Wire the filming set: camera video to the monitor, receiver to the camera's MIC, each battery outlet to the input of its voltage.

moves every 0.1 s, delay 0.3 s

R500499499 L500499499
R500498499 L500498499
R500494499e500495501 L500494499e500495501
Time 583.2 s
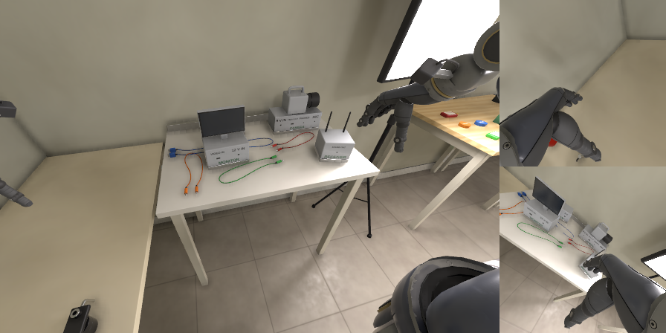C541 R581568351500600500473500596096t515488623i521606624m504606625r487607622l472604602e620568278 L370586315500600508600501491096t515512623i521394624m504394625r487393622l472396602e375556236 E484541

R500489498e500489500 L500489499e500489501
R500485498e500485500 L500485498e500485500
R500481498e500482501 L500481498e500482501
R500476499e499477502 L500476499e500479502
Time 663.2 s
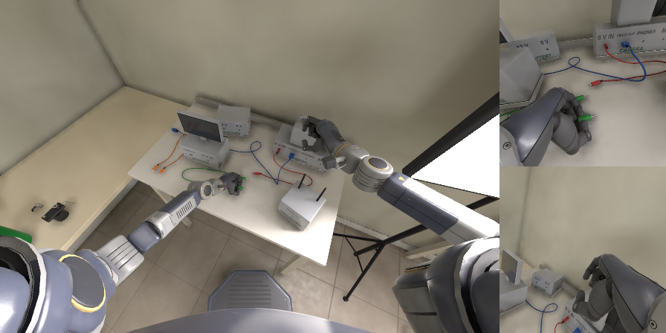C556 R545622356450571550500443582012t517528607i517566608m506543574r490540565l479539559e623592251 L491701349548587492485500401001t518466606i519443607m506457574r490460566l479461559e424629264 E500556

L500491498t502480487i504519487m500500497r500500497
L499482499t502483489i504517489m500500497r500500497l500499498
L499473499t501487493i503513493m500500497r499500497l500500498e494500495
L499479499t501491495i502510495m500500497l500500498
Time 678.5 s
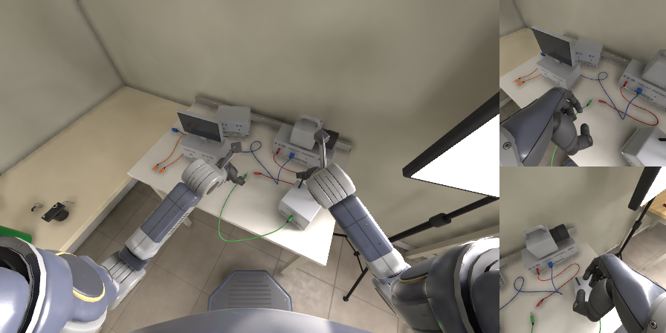C556 R545633328462579548592526530010t517529606i517565608m506543574r491541566l479539560e585630250 L492646334556583508545478413012t517472607i518434608m506457574r490460566l479461560e426632256 E500556

R493485516509486493500 L466473515515508504500e473488491
R493485516509487493500 L466473515515508504500e472485491
R493485517509487493500 L466474516516508505500e472482490
R494485517509487493500 L466474516516508505500
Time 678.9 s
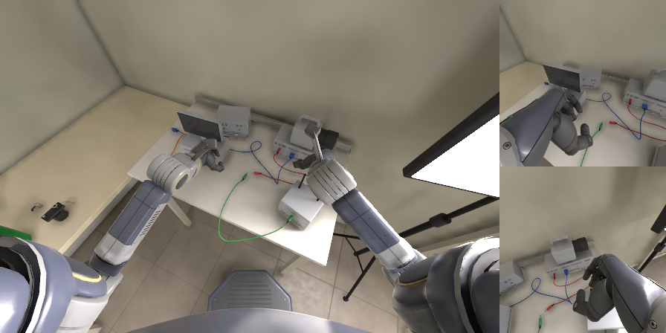C556 R542626336460577550585511552010t517529606i517565608m506543574r491541566l479539560e592626256 L476634342552583521533503406012t517472607i518434608m506457574r490460566l479461560e416629251 E500556

R494485516508486493500 L466474516515508504500
R494485516508486493500 L466474516515508504500
R493485517509487494500 L466475515515509504500
R493485517509487494500e514485508 L466475515515509504500
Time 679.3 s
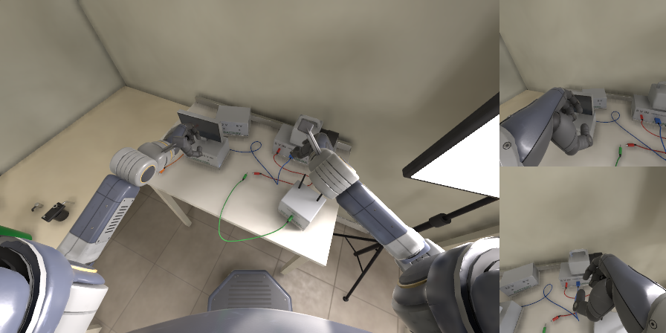C556 R539619344458575551573494568010t517529606i517565608m506543574r491541566l479539560e598621260 L461623351549580534520527406012t517472607i518434608m506457574r490460566l479461560e403621247 E500556

R494485516509486493500 L468475514515508503500
R494484516509486493500 L476480511512506502500e472453501
R495484517509487493500 L484487508508503502500e481462503
R495485517509487493500 L492493504504501501500
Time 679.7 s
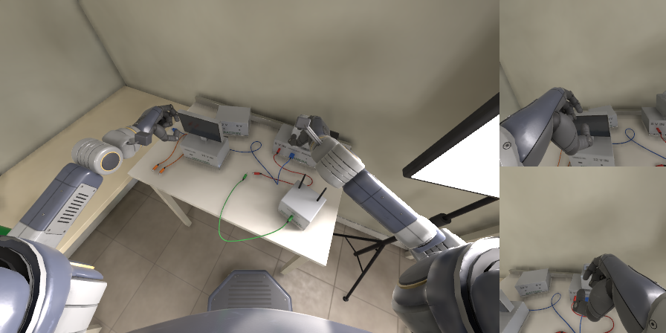C556 R536613352455573552555477580010t517529606i517565608m506543574r491541566l479539560e604615264 L446611358550575544505549413012t517472607i518434608m506457574r490460566l479461560e389606245 E500556

R494485517508486494500
R494485517508486494500
R494485516509487493500e511474512
R494485516509487493500
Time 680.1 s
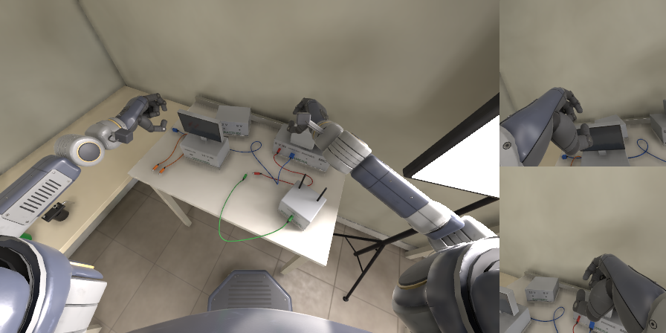C556 R533606360452571551534461586010t517529606i517565608m506543574r491541566l479539560e610606268 L439606362550571550500557418012t517472607i518434608m506457574r490460566l479461560e380589245 E500556

R494486515508487494500
R496489512506490495500
R498492507505494497500
R499496502503497499500
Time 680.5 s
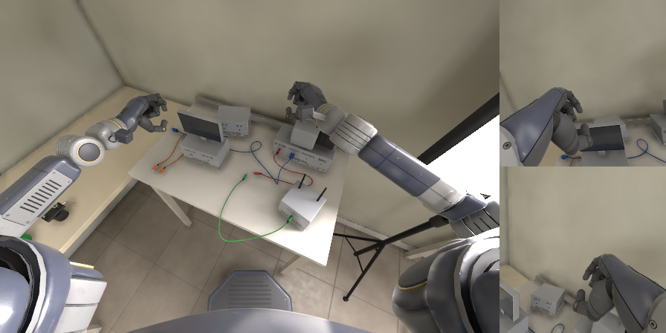C556 R530599368449570550511448585010t517529606i517565608m506543574r491541566l479539560e615595273 L439606362550571550500557418012t517472607i518434608m506457574r490460566l479461560e380590245 E500556

hold
R501499499
R501499499
hold
